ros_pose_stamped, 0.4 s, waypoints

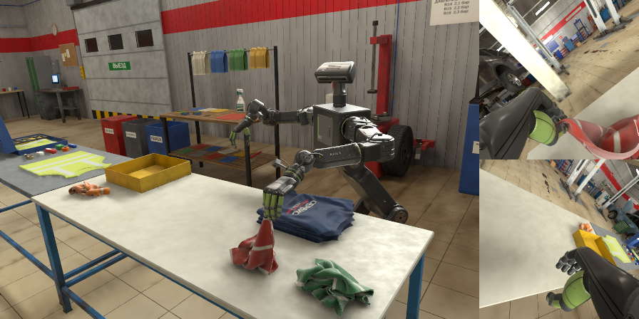R 478 -238 246, 0 -1 -100, 100 0 0, 50, tips 15 14 124, 21 79 125, 4 80 125, -13 80 122, -28 82 109. L 599 581 215, 33 18 -93, -81 -45 -37, 1, tips 16 -32 124, 22 -49 125, 4 -46 126, -12 -47 122, -27 -49 110. Base. Camera 918 1588 729, -22 -93 -29, -97 25 -6
right_pose: {position: {x: 0.4778, y: -0.2377, z: 0.2460}, orientation: {x: 0.707, y: 0.707, z: -0.001, w: 0.004}}
right_gripper: {position: 0.0503}
right_thumb: {thumb_x: 0.0150, thumb_y: 0.0142, thumb_z: 0.1245}
right_index: {index_x: 0.0209, index_y: 0.0790, index_z: 0.1253}
right_middle: {middle_x: 0.0038, middle_y: 0.0800, middle_z: 0.1252}
right_ring: {ring_x: -0.0128, ring_y: 0.0801, ring_z: 0.1219}
right_little: {little_x: -0.0276, little_y: 0.0818, little_z: 0.1094}
left_pose: {position: {x: 0.5989, y: 0.5815, z: 0.2150}, orientation: {x: -0.846, y: 0.497, z: -0.098, w: 0.164}}
left_gripper: {position: 0.0006}
left_thumb: {thumb_x: 0.0158, thumb_y: -0.0321, thumb_z: 0.1237}
left_index: {index_x: 0.0217, index_y: -0.0489, index_z: 0.1252}
left_middle: {middle_x: 0.0035, middle_y: -0.0464, middle_z: 0.1256}
left_ring: {ring_x: -0.0121, ring_y: -0.0469, ring_z: 0.1217}
left_little: {little_x: -0.0273, little_y: -0.0488, little_z: 0.1096}
base: {forward: 0.0000, left: 0.0000, turn_left: 0.000}

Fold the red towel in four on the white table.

right_pose: {position: {x: 0.4777, y: -0.2376, z: 0.2461}, orientation: {x: 0.707, y: 0.707, z: -0.001, w: 0.004}}
right_gripper: {position: 0.0502}
right_thumb: {thumb_x: 0.0152, thumb_y: 0.0139, thumb_z: 0.1245}
right_index: {index_x: 0.0207, index_y: 0.0793, index_z: 0.1255}
right_middle: {middle_x: 0.0042, middle_y: 0.0796, middle_z: 0.1253}
right_ring: {ring_x: -0.0128, ring_y: 0.0802, ring_z: 0.1218}
right_little: {little_x: -0.0275, little_y: 0.0820, little_z: 0.1094}
left_pose: {position: {x: 0.6111, y: 0.5506, z: 0.2797}, orientation: {x: -0.820, y: 0.513, z: -0.137, w: 0.212}}
left_gripper: {position: 0.0000}
left_thumb: {thumb_x: 0.0193, thumb_y: -0.0662, thumb_z: 0.1078}
left_index: {index_x: 0.0180, index_y: -0.0275, index_z: 0.1151}
left_middle: {middle_x: 0.0052, middle_y: -0.0366, middle_z: 0.1198}
left_ring: {ring_x: -0.0121, ring_y: -0.0477, ring_z: 0.1217}
left_little: {little_x: -0.0279, little_y: -0.0495, little_z: 0.1095}
base: {forward: 0.0001, left: -0.0001, turn_left: 0.000}
